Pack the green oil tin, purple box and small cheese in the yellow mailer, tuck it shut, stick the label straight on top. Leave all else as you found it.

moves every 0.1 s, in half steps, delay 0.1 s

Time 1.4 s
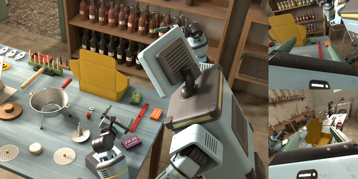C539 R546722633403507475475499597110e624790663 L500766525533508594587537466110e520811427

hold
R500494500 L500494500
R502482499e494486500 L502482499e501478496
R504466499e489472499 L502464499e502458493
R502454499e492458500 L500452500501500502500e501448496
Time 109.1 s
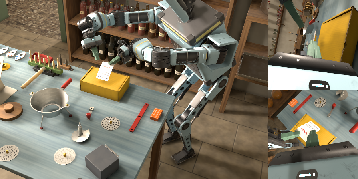C539 R463763632536574443415500447000e487745724 L479775636424527441511595529000e549736602

hold
L500506500
R500502500 L500514500
R503510495 L501526502500502500500
R509522489502500501500 L501534502
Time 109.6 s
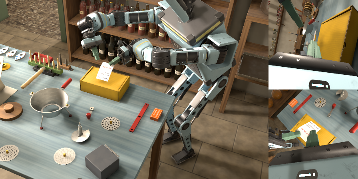C539 R463764632536574443415500447000e487745724 L479777636424527441511595529000e549737602

R516540478506500505500 L501534504
R520554471508500506500 L502530506
R525564465510500505500 L502528506
R527566465510500505500 L502526506
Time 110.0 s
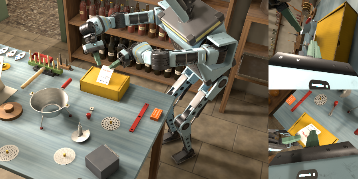C539 R466772628534577446415500447000e487748722 L479784637424527441511595529000e549741603

R522562470507500504500 L502524506
R518558476506500505500 L502522506
R512548484 L501520504
R508538491502500501500 L501516502
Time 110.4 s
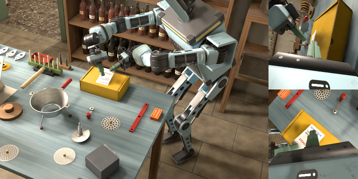C539 R471785621531581451415500447000e489753716 L479789638423527441511595529000e549745605

R501532498 L501512502
R498528501 L502508501
R500522500
R500514500
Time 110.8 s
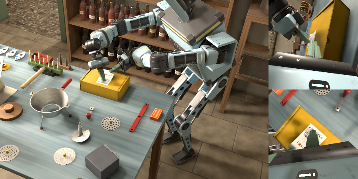C539 R472793620530582451415500447000e490757716 L480792639423527441511595529000e549746606

hold
hold
R500510500 L501496502500500500512
R500508500 L501492502
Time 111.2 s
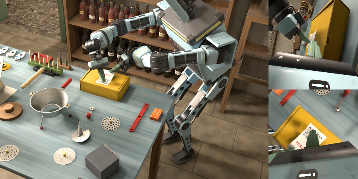C539 R472793620530582451415499447000e490757716 L480792639423527441511595529000e549746606

L503490503
L508492506
L516492512
R500506500 L524490518
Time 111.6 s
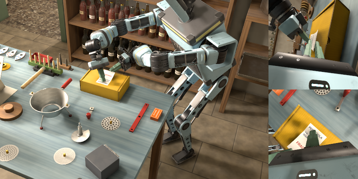C539 R472793620530582451415500447000e490757716 L481790640423527441511595529012e548745606

R500496500 L532486524
R501484502 L535484527500500500504
R507478517 L527482519
R512484534 L519478507500500500516
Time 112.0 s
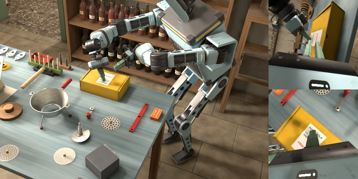C539 R472792620530582451415500447000e490756716 L487787645423527442511595529013e548744607

R517500541 L520466492
R515512537 L527452479500500500514e505452475
R509520522 L531446465e510416472
R502522508 L535442456500500500514e517400472
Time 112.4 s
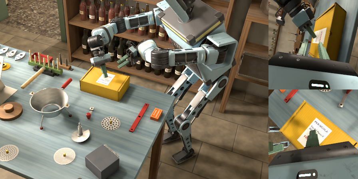C539 R475791628530582451415500447000e488757725 L492780644423527442511595529042e549738605

R500516500 L536444452e525398474
R500506500 L534450454500500500504e530406476
R500496500 L525462465e527428486
R502484501 L515476479e520448496
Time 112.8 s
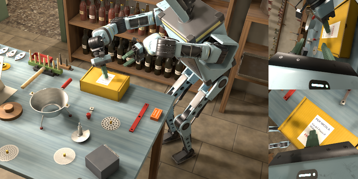C539 R475793629530582451415499447000e488759727 L500768634423526442511595529060e554717598

R507478515 L506488492e509474503
R512484534 L501496498e503492503
R515500542
R516512539
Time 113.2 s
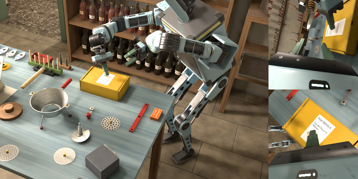C539 R477790633530582451415500447000e488758731 L502765631423527442511595529060e557710598

R509522522
R502524508
R500518500
R500508500
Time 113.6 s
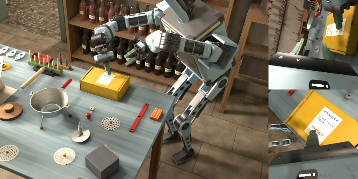C539 R479794638530582451415500447000e488760737 L502764631423527442511595529060e557710598

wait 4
L498500501
hold
hold
hold
R500500500
R500492500
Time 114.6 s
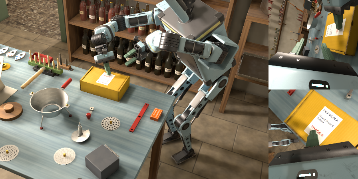C539 R479794638530582451415500447000e488760737 L502764631423527442511595529060e557710598

R499472502
R495454506500500500517 L501500502
R489444514
R484440524500500500536
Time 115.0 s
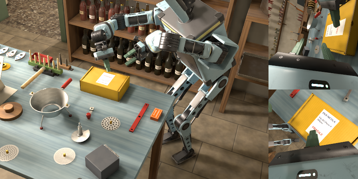C539 R478787639530582451415500447005e488758737 L502764631423527442511595529060e557710598

R480438531
R479438535500500500528e496464520
R477438536
R481440533500500500510
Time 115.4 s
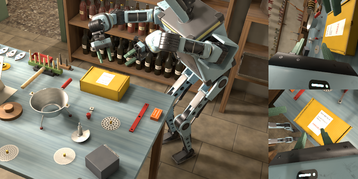C539 R474773646530582451415500447055e487751741 L502764631423527442511595529060e556710598

R486456523
R491474513
R496488507
hold
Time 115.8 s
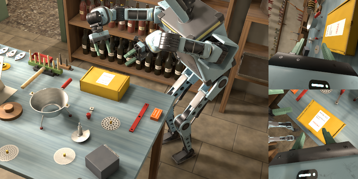C539 R471765651530582451415500447059e486746743 L502764631423527442511595529060e556710598

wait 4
R498502499
hold
R500502500
hold
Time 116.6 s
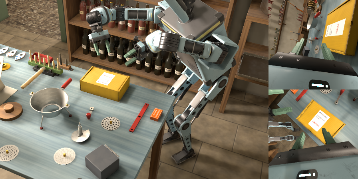C539 R471765651530582451415500447059e486746743 L502764631423527442511595529060e556710598

hold
hold
hold
hold
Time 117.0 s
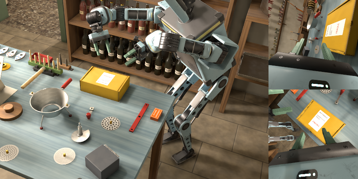C539 R471765651530582451415500447059e486746743 L502764631423527442511595529060e556710598

hold
hold
hold
hold
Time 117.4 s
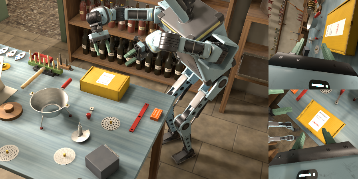C539 R471765651530582451415500447059e486746743 L502764631423527442511595529060e556710598

done
